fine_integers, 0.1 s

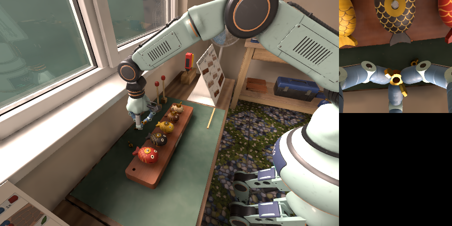R 599 111 139, -1 -1 -100, 60 80 -1, 11, tips 0 -14 132, 13 8 132, -9 6 132. Base. Camera 297 513 592, 31 -72 -63, -92 -39 -1
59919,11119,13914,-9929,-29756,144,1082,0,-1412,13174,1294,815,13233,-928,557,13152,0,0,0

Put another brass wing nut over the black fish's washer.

55729,11708,14715,-3767,-30908,51,0,0,-925,12885,516,317,12727,-348,254,12811,1,0,0
